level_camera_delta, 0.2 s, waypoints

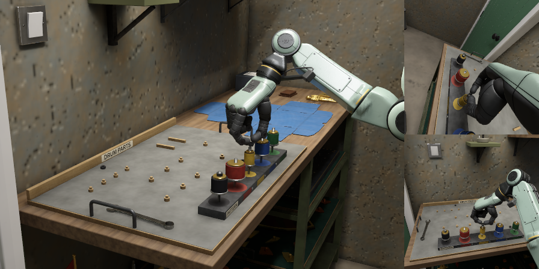R 121 403 1158, 0 100 -1, -83 0 -55, 0, tips 22 42 129, 24 68 131, 8 53 81, -13 50 71. Base. Camera 514, 0 31 95, 100 -1 0

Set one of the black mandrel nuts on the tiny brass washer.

R500501501500501500501t501504498i500497498m500500501r500500501 B500500500
